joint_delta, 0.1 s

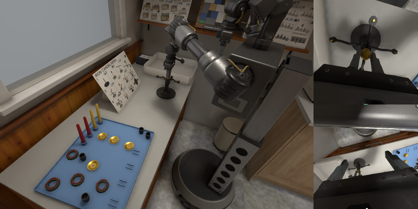R joints 154 3 -84 124 -46 53 -138, 210 14 462, 0 0 -100, -26 97 0, 110. L joints 110 -16 -129 73 -51 30 -161, 540 -57 164, 0 0 -100, -26 96 0, 29. Torso joints 763. Base. Camera 0 866 766, 43 -64 -64, -79 -61 8

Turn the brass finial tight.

L492505515494479492566515 B500500500
